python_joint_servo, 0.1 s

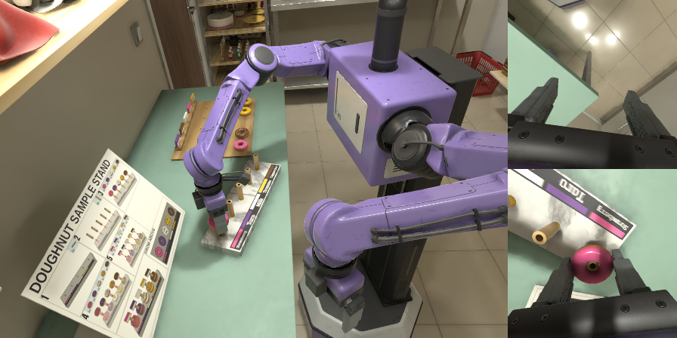R joints 108 -14 58 56 -29 -85 72, 525 112 84, 0 0 -100, -20 98 0, 55. L joints 31 125 146 127 89 89 -172, 334 440 171, 0 0 -100, -34 94 0, 94. Torso joints 778. Base. Camera 472 741 780, -7 -76 -65, -98 18 -10
right.servo_j([1.877, -0.241, 1.004, 0.983, -0.512, -1.484, 1.262])
right.gripper.move(0.055)
left.servo_j([0.549, 2.179, 2.544, 2.216, 1.552, 1.556, -3.000])
left.gripper.move(0.094)
torso.move(0.778)
base.move(0.000, 0.000, 0.000)

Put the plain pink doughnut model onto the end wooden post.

right.servo_j([1.823, -0.251, 0.984, 0.970, -0.561, -1.436, 1.249])
right.gripper.move(0.048)
left.servo_j([0.549, 2.179, 2.546, 2.215, 1.552, 1.558, -3.001])
